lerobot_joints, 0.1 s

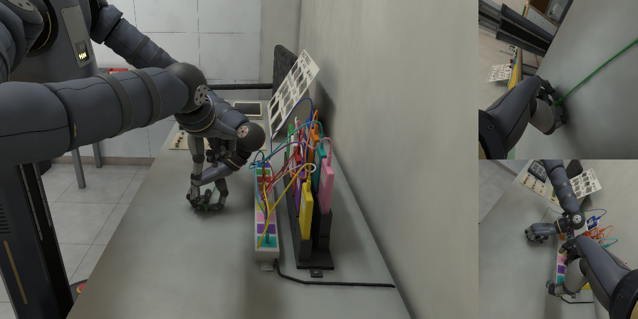R joints 48 76 -62 131 84 -51 -16, 380 -207 929, 0 0 -100, 42 91 0, 44, tips 15 6 120, 15 87 121, 7 43 74, -10 40 66, -21 39 59. L joints 48 4 -77 65 88 -94 -140, 375 -57 738, -7 -34 -94, 98 -18 0, 5, tips 17 -33 106, 18 -62 107, 7 -43 74, -10 -40 66, -21 -39 59. Torso joints 705. Base. Camera 382 -842 1265, 9 90 -44, 100 -9 1
{"right_j1.pos": 48.2, "right_j2.pos": 76.3, "right_j3.pos": -61.9, "right_j4.pos": 131.0, "right_j5.pos": 84.1, "right_j6.pos": -50.5, "right_j7.pos": -15.9, "right_grip.pos": 46, "right_thumb_x.pos": 15.3, "right_thumb_y.pos": 5.9, "right_thumb_z.pos": 120.2, "right_index_x.pos": 15.3, "right_index_y.pos": 87.2, "right_index_z.pos": 120.7, "right_middle_x.pos": 6.6, "right_middle_y.pos": 43.1, "right_middle_z.pos": 73.9, "right_ring_x.pos": -10.1, "right_ring_y.pos": 39.9, "right_ring_z.pos": 65.9, "right_little_x.pos": -21.3, "right_little_y.pos": 39.3, "right_little_z.pos": 59.2, "left_j1.pos": 48.4, "left_j2.pos": 4.1, "left_j3.pos": -76.6, "left_j4.pos": 65.0, "left_j5.pos": 88.1, "left_j6.pos": -93.7, "left_j7.pos": -139.8, "left_grip.pos": 5, "left_thumb_x.pos": 17.3, "left_thumb_y.pos": -32.6, "left_thumb_z.pos": 106.3, "left_index_x.pos": 17.9, "left_index_y.pos": -61.8, "left_index_z.pos": 107.2, "left_middle_x.pos": 6.6, "left_middle_y.pos": -43.0, "left_middle_z.pos": 74.1, "left_ring_x.pos": -9.8, "left_ring_y.pos": -39.9, "left_ring_z.pos": 66.1, "left_little_x.pos": -21.1, "left_little_y.pos": -39.4, "left_little_z.pos": 59.1, "t1.pos": 705.2, "forward.pos": 0.0, "left.pos": 0.0, "turn_left.pos": 0.0}

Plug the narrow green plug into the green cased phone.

{"right_j1.pos": 48.2, "right_j2.pos": 76.2, "right_j3.pos": -61.9, "right_j4.pos": 130.9, "right_j5.pos": 84.2, "right_j6.pos": -50.6, "right_j7.pos": -16.0, "right_grip.pos": 45, "right_thumb_x.pos": 15.2, "right_thumb_y.pos": 6.9, "right_thumb_z.pos": 118.6, "right_index_x.pos": 15.3, "right_index_y.pos": 85.2, "right_index_z.pos": 117.7, "right_middle_x.pos": 6.6, "right_middle_y.pos": 43.1, "right_middle_z.pos": 74.0, "right_ring_x.pos": -10.2, "right_ring_y.pos": 39.7, "right_ring_z.pos": 65.9, "right_little_x.pos": -21.7, "right_little_y.pos": 39.3, "right_little_z.pos": 58.5, "left_j1.pos": 48.4, "left_j2.pos": 4.1, "left_j3.pos": -76.6, "left_j4.pos": 64.7, "left_j5.pos": 88.0, "left_j6.pos": -93.5, "left_j7.pos": -140.0, "left_grip.pos": 4, "left_thumb_x.pos": 17.2, "left_thumb_y.pos": -33.9, "left_thumb_z.pos": 106.4, "left_index_x.pos": 17.9, "left_index_y.pos": -60.1, "left_index_z.pos": 107.9, "left_middle_x.pos": 6.6, "left_middle_y.pos": -43.1, "left_middle_z.pos": 74.3, "left_ring_x.pos": -9.9, "left_ring_y.pos": -40.0, "left_ring_z.pos": 65.9, "left_little_x.pos": -21.5, "left_little_y.pos": -39.6, "left_little_z.pos": 58.6, "t1.pos": 705.0, "forward.pos": 0.0, "left.pos": 0.0, "turn_left.pos": 0.0}
